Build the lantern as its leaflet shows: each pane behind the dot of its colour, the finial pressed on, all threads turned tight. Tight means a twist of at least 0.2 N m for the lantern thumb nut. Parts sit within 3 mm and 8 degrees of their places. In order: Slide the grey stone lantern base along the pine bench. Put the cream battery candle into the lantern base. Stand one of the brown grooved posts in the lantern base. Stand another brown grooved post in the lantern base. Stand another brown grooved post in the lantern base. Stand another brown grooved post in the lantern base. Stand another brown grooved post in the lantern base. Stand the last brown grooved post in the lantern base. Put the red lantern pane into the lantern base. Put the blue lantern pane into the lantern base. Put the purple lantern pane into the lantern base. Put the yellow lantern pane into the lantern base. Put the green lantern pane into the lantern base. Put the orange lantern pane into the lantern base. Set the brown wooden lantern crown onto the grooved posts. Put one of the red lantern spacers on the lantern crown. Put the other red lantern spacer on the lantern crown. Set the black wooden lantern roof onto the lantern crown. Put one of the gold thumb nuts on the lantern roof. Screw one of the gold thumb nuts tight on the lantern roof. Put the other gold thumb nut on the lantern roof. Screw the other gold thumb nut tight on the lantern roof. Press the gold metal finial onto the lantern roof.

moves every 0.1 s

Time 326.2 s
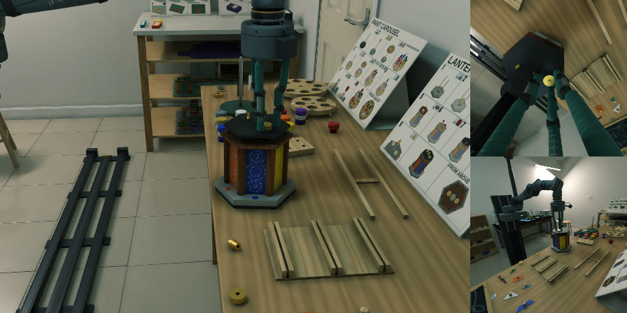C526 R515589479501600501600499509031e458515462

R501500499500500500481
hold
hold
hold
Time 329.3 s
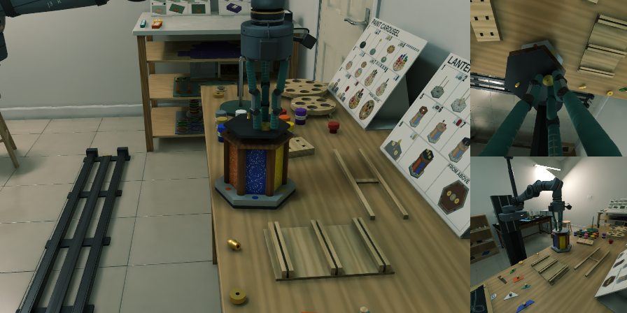C526 R515589478502600501587499450024e457516463

hold
hold
R500496500500501500500
R500487499
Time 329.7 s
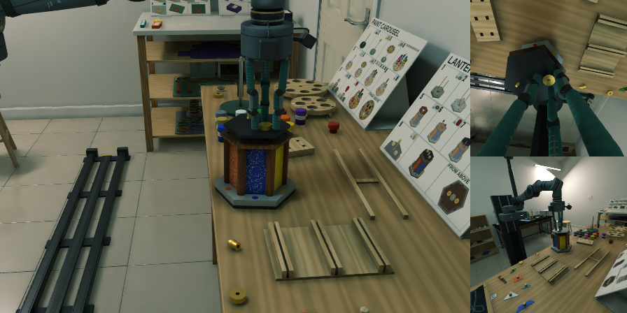C526 R515589478501600501587499450033e457516463

R499481492500497500500
R497480481500491500500
R494488468500485500500
R492499456499478500500
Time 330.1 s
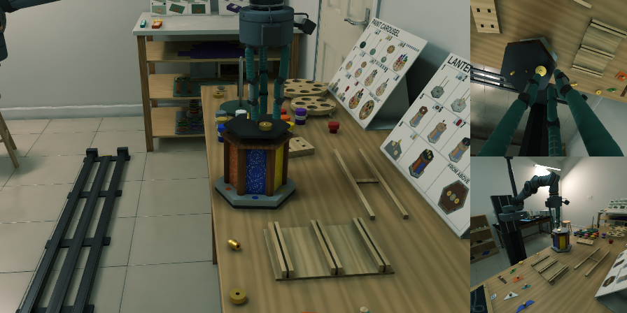C526 R514581470502600501592499461034e455508459

R490509449499475501500
R490514447500475501500
R491518448500475501500
R491520449500475501500
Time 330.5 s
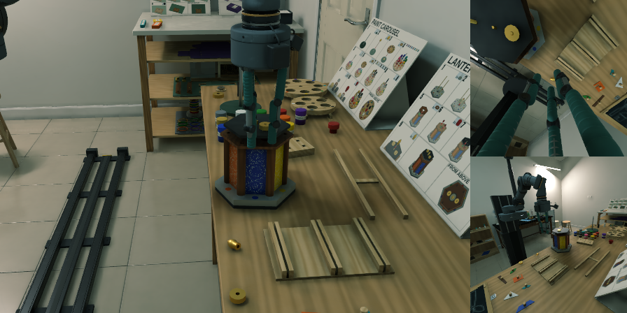C526 R511587448501600501600499498033e452501447

R491521451500475501500
R492522451500476501500
R492524452500477501500
R492526452500477501500
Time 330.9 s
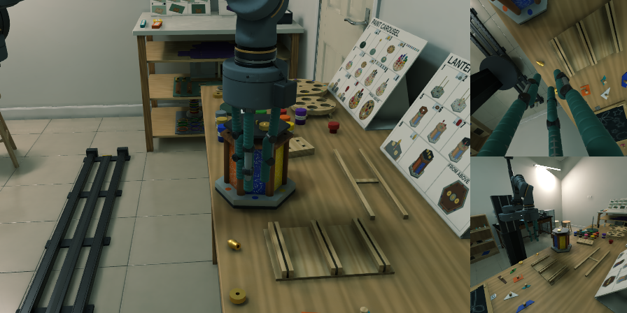C526 R507597426499600501594501534034e454502434

R492528453500478501500
R492529455500479501500
R493530459500481501500
R494530465501484501500
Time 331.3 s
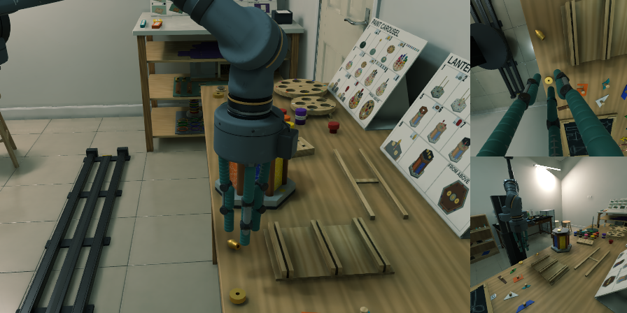C526 R504610407496600501578502562034e456509421

R495529473501488501500e503523481
R497526481500492500500e503520487
R498521490499496500500e503514493
R499515495e502510497
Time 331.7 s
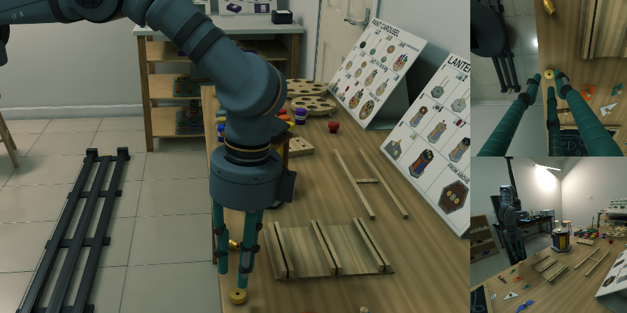C526 R502620398495600502570502572034e458517414

R500509498
hold
hold
hold
hold
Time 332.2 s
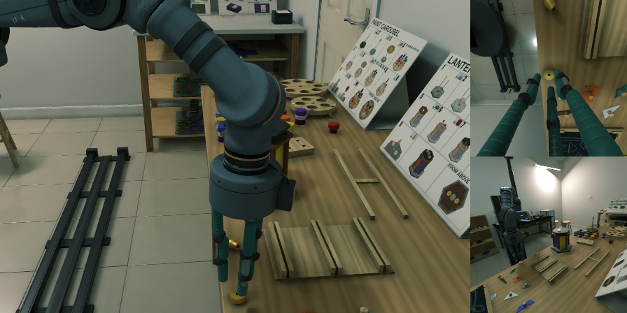C526 R502623397495600501569503572034e459519413

R500506500
R500511501
R500514501
R500513500500499499500
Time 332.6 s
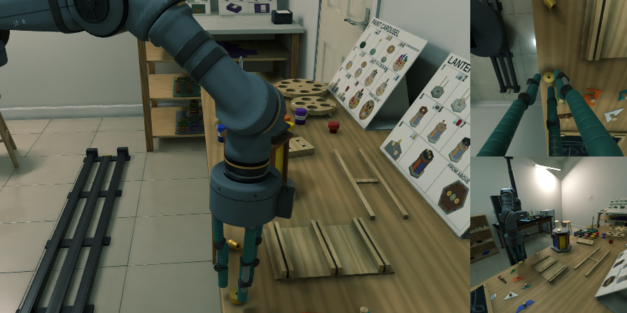C526 R502627397495600501569503572034e459522413

R500511500
R500507500500500500500
R500504500
hold
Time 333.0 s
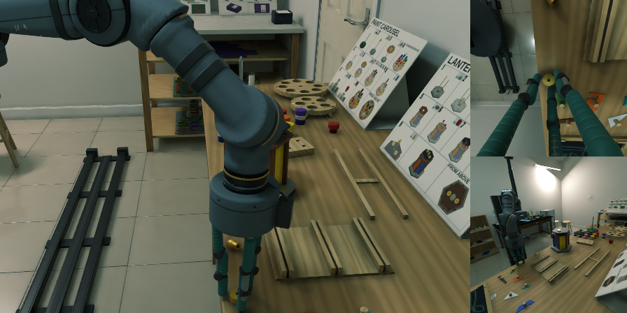C526 R502631397495600501569503572034e460524413

hold
hold
R500499501500500500487
R501498501
hold
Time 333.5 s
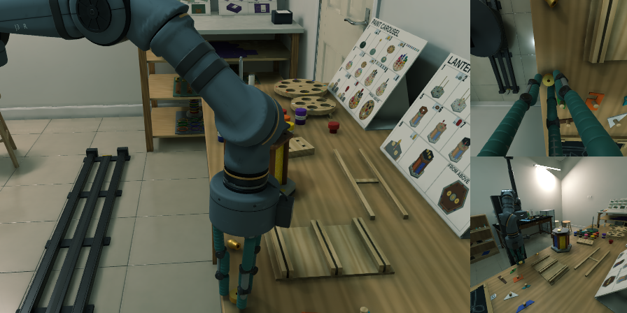C526 R502631398495600501569502572026e460524413

hold
hold
R500498500500500500493
R500491501501498500500
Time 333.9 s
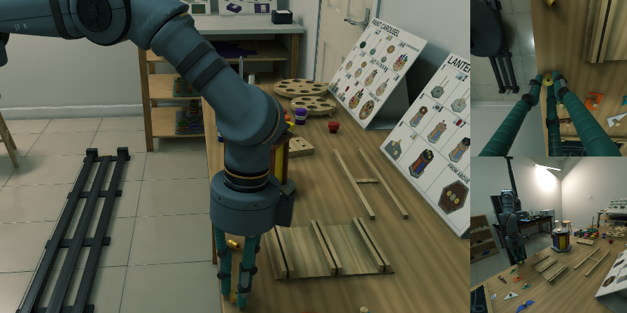C526 R502630398495600501569502572025e460524413

R500483504501495500500
R500475514502484499500
R501469526503472499500
R502467535502464499500
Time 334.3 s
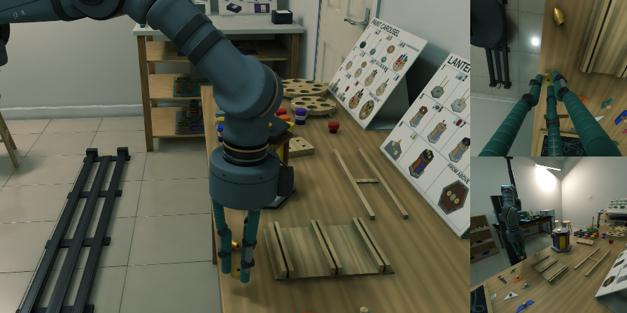C526 R503620403497600503550499587025e458514417

R503468540502460499500
R503470542501459499500
R502472543501458499500
R502473544501458499500
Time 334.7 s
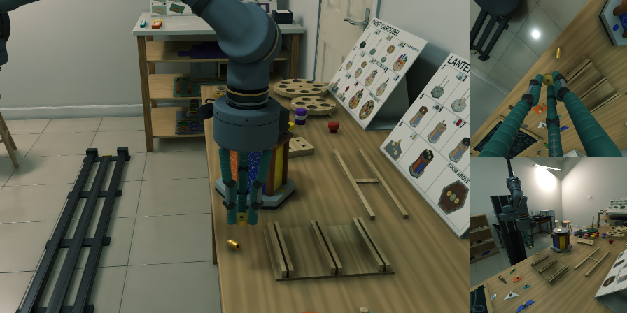C526 R504607422497600502490497599025e456503429

R502474545501458498500
R503475545501457498500
R502476545500457499500
R503477546499457499500
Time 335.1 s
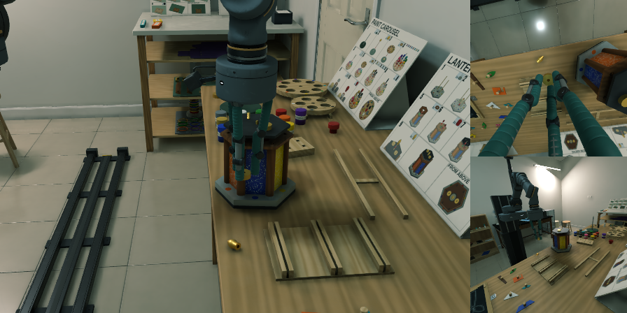C526 R504595441499600502432498573025e453495440

R503478547500457498500
R503479547500457498500
R503480547499457499500
R503481547498457499500
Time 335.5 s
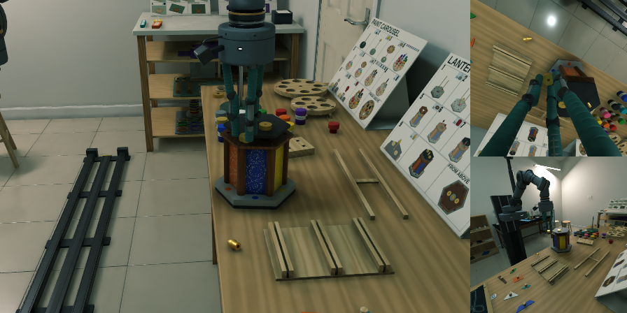C526 R505586462501600500401501516025e450493451

R503484548499457499500
R503486547499459499500
R503490543499463499500
R502495537499469499500
